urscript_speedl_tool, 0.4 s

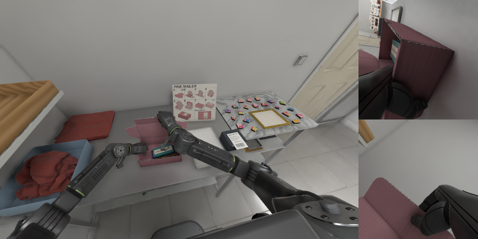R -99 420 425, -43 61 66, -33 -79 51, 0, tips 14 38 102, 13 50 105, 3 46 104, -11 43 102, -24 45 92. L -232 664 390, -17 84 51, -98 -10 -15, 4, tips 13 -31 103, 18 -48 104, 4 -48 103, -10 -48 101, -23 -48 92. Base. Camera 1522, 0 71 71, 100 0 0

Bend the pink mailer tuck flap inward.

speedl(in_tool([0.010, -0.038, -0.006, -0.65, 0.04, -0.03]), a=5) # right
rq_move(255) # right
set_thumb([0.000, 0.000, 0.000]) # right
set_index([-0.001, -0.003, -0.002]) # right
set_middle([0.001, -0.004, -0.001]) # right
set_ring([0.000, 0.000, 0.000]) # right
set_little([0.000, 0.000, 0.000]) # right
speedl(in_tool([0.000, -0.001, -0.001, 0.00, 0.00, 0.00]), a=5) # left
rq_move(255) # left
set_thumb([0.000, 0.000, 0.000]) # left
set_index([0.000, 0.000, 0.000]) # left
set_middle([0.000, 0.000, 0.000]) # left
set_ring([0.000, 0.000, 0.000]) # left
set_little([0.000, 0.000, 0.000]) # left
set_base([0.000, 0.000, 0.000])
